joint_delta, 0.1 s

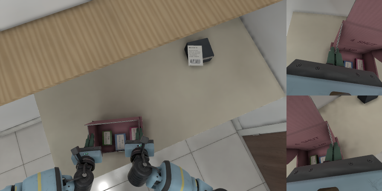R joints 81 27 -67 106 21 -86 67, 602 -106 176, 72 -1 -69, -2 -100 0, 2. L joints 119 25 -119 110 30 -71 110, 588 105 161, 78 3 -62, 4 -100 1, 2. Torso joints 437. Base. Camera 538 -114 1069, 24 -2 -97, -4 -100 1

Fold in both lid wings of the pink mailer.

R442519449555310527598498 L441474461519332396612498 B500500500
